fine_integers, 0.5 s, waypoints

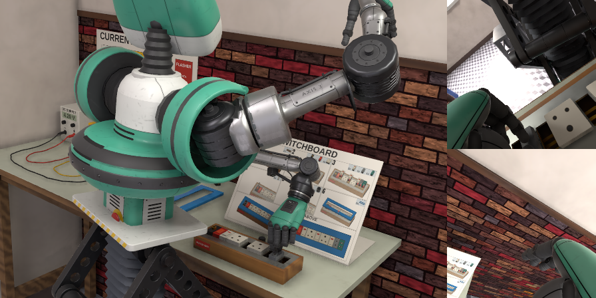R 476 -148 606, 0 0 -100, 100 0 0, 96, tips 15 -12 123, 21 106 124, 4 106 125, -13 107 122, -28 104 102. L 345 -74 64, 0 0 -100, 96 29 0, 0, tips 16 -37 122, 17 -56 122, 6 -44 69, -9 -40 61, -21 -39 55. Base. Camera -579 -997 744, 59 75 -31, 80 -60 6
47617,-14840,60595,-22209,-22195,-12,9600,1493,-1203,12306,2112,10564,12424,394,10632,12533,-1255,10667,12163,-2815,10435,10223,34490,-7393,6380,-18701,-25233,-45,0,1607,-3722,12194,1667,-5588,12235,644,-4351,6899,-948,-4007,6134,-2076,-3933,5527,0,0,0

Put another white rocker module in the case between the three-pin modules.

47485,-14772,60671,-22216,-22208,-21,9600,1492,-1200,12307,2113,10562,12425,393,10631,12533,-1256,10666,12164,-2815,10434,10224,34397,-7144,8039,-18472,-25377,106,2044,1492,-1989,12476,1469,-7377,12528,649,-4359,7015,-1042,-4198,6471,-2102,-3939,5990,-6,4,1
